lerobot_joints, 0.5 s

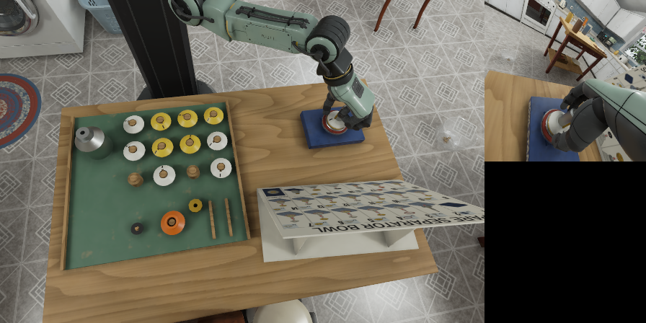R joints -50 28 78 3 -69 -5, 497 542 81, 0 0 -100, 58 82 0, 55, tips 19 17 149, 32 92 150, 8 92 150, -13 51 67. Torso joints 737. Base. Camera 821 173 707, -34 11 -94, 15 99 6
{"j1.pos": -49.9, "j2.pos": 27.9, "j3.pos": 78.5, "j4.pos": 3.3, "j5.pos": -69.5, "j6.pos": -5.1, "grip.pos": 48, "thumb_x.pos": 19.2, "thumb_y.pos": 17.1, "thumb_z.pos": 149.2, "index_x.pos": 31.6, "index_y.pos": 91.6, "index_z.pos": 150.0, "middle_x.pos": 7.7, "middle_y.pos": 91.6, "middle_z.pos": 149.8, "ring_x.pos": -13.4, "ring_y.pos": 51.5, "ring_z.pos": 67.4, "t1.pos": 737.1, "forward.pos": 0.0, "left.pos": 0.0, "turn_left.pos": 0.0}

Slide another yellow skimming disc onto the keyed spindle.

{"j1.pos": -49.6, "j2.pos": 31.7, "j3.pos": 89.0, "j4.pos": 3.3, "j5.pos": -83.8, "j6.pos": -4.6, "grip.pos": 59, "thumb_x.pos": 19.2, "thumb_y.pos": 11.9, "thumb_z.pos": 149.2, "index_x.pos": 30.6, "index_y.pos": 99.6, "index_z.pos": 150.0, "middle_x.pos": 7.7, "middle_y.pos": 99.6, "middle_z.pos": 149.8, "ring_x.pos": -13.3, "ring_y.pos": 48.4, "ring_z.pos": 78.5, "t1.pos": 737.0, "forward.pos": 0.0, "left.pos": 0.0, "turn_left.pos": 0.0}
